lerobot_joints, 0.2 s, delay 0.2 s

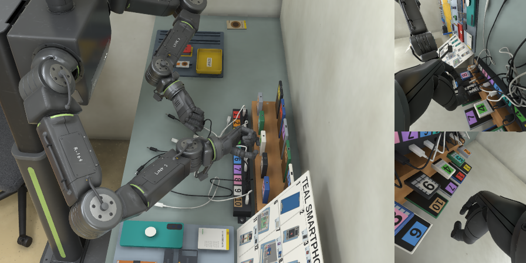R joints 42 52 -71 114 -34 -28 9, 572 -127 192, 98 -12 -13, 12 99 0, 9, tips 14 25 90, 14 55 92, 6 37 62, -8 33 55, -18 33 50. L joints 69 33 -108 133 -7 -66 20, 414 -19 160, 82 5 -57, -7 100 -1, 0, tips 14 -31 90, 17 -48 92, 6 -38 53, -9 -36 47, -18 -35 42. Torso joints 791. Base. Camera 492 -991 1109, -7 70 -71, 99 11 0
{"right_j1.pos": 42.3, "right_j2.pos": 52.2, "right_j3.pos": -71.1, "right_j4.pos": 113.8, "right_j5.pos": -34.4, "right_j6.pos": -28.2, "right_j7.pos": 8.8, "right_grip.pos": 11, "right_thumb_x.pos": 14.1, "right_thumb_y.pos": 24.6, "right_thumb_z.pos": 90.0, "right_index_x.pos": 14.4, "right_index_y.pos": 55.3, "right_index_z.pos": 92.0, "right_middle_x.pos": 5.6, "right_middle_y.pos": 36.6, "right_middle_z.pos": 62.0, "right_ring_x.pos": -8.5, "right_ring_y.pos": 33.4, "right_ring_z.pos": 55.0, "right_little_x.pos": -18.0, "right_little_y.pos": 33.0, "right_little_z.pos": 49.6, "left_j1.pos": 69.2, "left_j2.pos": 32.9, "left_j3.pos": -107.6, "left_j4.pos": 133.4, "left_j5.pos": -7.0, "left_j6.pos": -65.6, "left_j7.pos": 19.8, "left_grip.pos": 0, "left_thumb_x.pos": 14.4, "left_thumb_y.pos": -31.5, "left_thumb_z.pos": 90.1, "left_index_x.pos": 16.9, "left_index_y.pos": -48.0, "left_index_z.pos": 92.4, "left_middle_x.pos": 5.6, "left_middle_y.pos": -38.0, "left_middle_z.pos": 52.8, "left_ring_x.pos": -8.8, "left_ring_y.pos": -35.9, "left_ring_z.pos": 47.3, "left_little_x.pos": -18.1, "left_little_y.pos": -35.2, "left_little_z.pos": 42.4, "t1.pos": 791.0, "forward.pos": 0.0, "left.pos": 0.0, "turn_left.pos": 0.0}

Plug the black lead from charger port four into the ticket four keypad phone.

{"right_j1.pos": 42.2, "right_j2.pos": 52.1, "right_j3.pos": -71.1, "right_j4.pos": 113.7, "right_j5.pos": -34.5, "right_j6.pos": -28.1, "right_j7.pos": 8.9, "right_grip.pos": 11, "right_thumb_x.pos": 14.3, "right_thumb_y.pos": 25.4, "right_thumb_z.pos": 90.1, "right_index_x.pos": 14.3, "right_index_y.pos": 56.0, "right_index_z.pos": 91.8, "right_middle_x.pos": 5.6, "right_middle_y.pos": 36.4, "right_middle_z.pos": 61.3, "right_ring_x.pos": -8.6, "right_ring_y.pos": 33.4, "right_ring_z.pos": 54.5, "right_little_x.pos": -17.3, "right_little_y.pos": 33.1, "right_little_z.pos": 49.0, "left_j1.pos": 70.6, "left_j2.pos": 33.3, "left_j3.pos": -108.8, "left_j4.pos": 120.5, "left_j5.pos": -24.8, "left_j6.pos": -57.1, "left_j7.pos": 20.8, "left_grip.pos": 0, "left_thumb_x.pos": 15.5, "left_thumb_y.pos": -40.6, "left_thumb_z.pos": 85.1, "left_index_x.pos": 17.4, "left_index_y.pos": -38.9, "left_index_z.pos": 87.1, "left_middle_x.pos": 5.6, "left_middle_y.pos": -38.0, "left_middle_z.pos": 52.7, "left_ring_x.pos": -9.0, "left_ring_y.pos": -36.2, "left_ring_z.pos": 47.2, "left_little_x.pos": -17.8, "left_little_y.pos": -35.2, "left_little_z.pos": 42.3, "t1.pos": 791.3, "forward.pos": -0.1, "left.pos": -0.2, "turn_left.pos": 0.0}
